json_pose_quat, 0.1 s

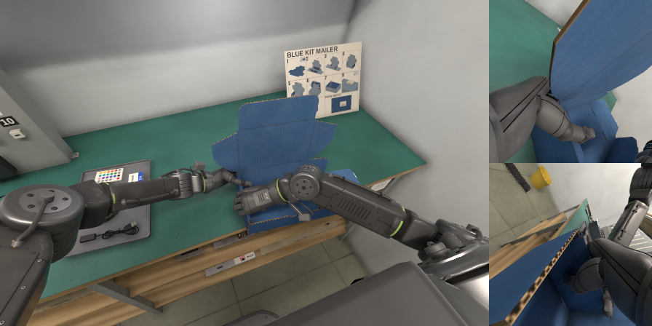R 403 -134 839, 42 16 -90, -5 99 15, 5, tips 14 36 102, 18 54 105, 3 53 104, -11 52 103, -23 53 92. L 481 -172 866, -54 -83 -12, -82 48 32, 58, tips 22 -3 104, 18 -75 106, 4 -74 105, -11 -74 102, -23 -76 91. Base. Head -20 50. Camera 121 -26 1399, 60 -22 -77, -34 -94 0
{"right": {"position": [0.403, -0.134, 0.839], "rotation": [0.214, -0.010, 0.974, 0.078], "gripper": 0.005, "thumb": [0.014, 0.036, 0.102], "index": [0.018, 0.054, 0.105], "middle": [0.003, 0.053, 0.104], "ring": [-0.011, 0.052, 0.103], "little": [-0.023, 0.053, 0.092]}, "left": {"position": [0.481, -0.172, 0.866], "rotation": [0.626, 0.460, -0.591, 0.218], "gripper": 0.058, "thumb": [0.022, -0.003, 0.104], "index": [0.018, -0.075, 0.106], "middle": [0.004, -0.074, 0.105], "ring": [-0.011, -0.074, 0.102], "little": [-0.023, -0.076, 0.091]}, "base": [0.000, 0.000, 0.000], "head": [-0.348, 0.873]}

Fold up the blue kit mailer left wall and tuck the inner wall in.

{"right": {"position": [0.404, -0.134, 0.838], "rotation": [0.214, -0.011, 0.973, 0.081], "gripper": 0.000, "thumb": [0.019, 0.070, 0.077], "index": [0.017, 0.035, 0.098], "middle": [0.004, 0.043, 0.100], "ring": [-0.010, 0.047, 0.101], "little": [-0.022, 0.050, 0.091]}, "left": {"position": [0.481, -0.172, 0.868], "rotation": [0.626, 0.450, -0.594, 0.229], "gripper": 0.041, "thumb": [-0.005, -0.019, 0.101], "index": [0.018, -0.074, 0.106], "ring": [-0.011, -0.075, 0.102], "little": [-0.023, -0.076, 0.092]}}
